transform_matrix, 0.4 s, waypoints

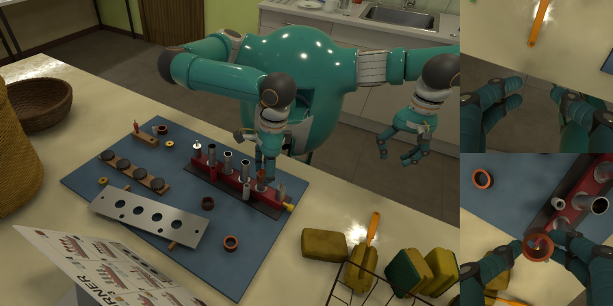R 466 6 163, 1 0 -100, -93 -36 -1, 27, tips 0 -23 145, 12 22 146, -12 22 146. L 319 314 190, 0 0 -100, 3 -100 0, 32, tips 0 25 145, 12 -24 147, -12 -24 147. Base. Camera 970 66 683, -71 -21 -67, -31 95 2
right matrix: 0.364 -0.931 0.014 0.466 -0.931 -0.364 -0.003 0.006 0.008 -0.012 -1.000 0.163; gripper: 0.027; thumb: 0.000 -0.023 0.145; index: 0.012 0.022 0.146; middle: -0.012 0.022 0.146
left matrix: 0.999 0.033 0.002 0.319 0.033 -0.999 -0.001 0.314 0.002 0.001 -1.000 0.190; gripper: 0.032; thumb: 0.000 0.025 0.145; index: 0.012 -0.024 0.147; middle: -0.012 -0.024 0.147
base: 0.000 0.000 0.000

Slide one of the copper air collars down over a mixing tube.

right matrix: 0.363 -0.932 0.008 0.419 -0.932 -0.363 -0.004 -0.002 0.006 -0.006 -1.000 0.164; gripper: 0.013; thumb: 0.000 -0.012 0.141; index: 0.012 0.012 0.143; middle: -0.012 0.013 0.143
left matrix: 0.999 0.033 0.003 0.319 0.033 -0.999 0.000 0.314 0.003 0.000 -1.000 0.190
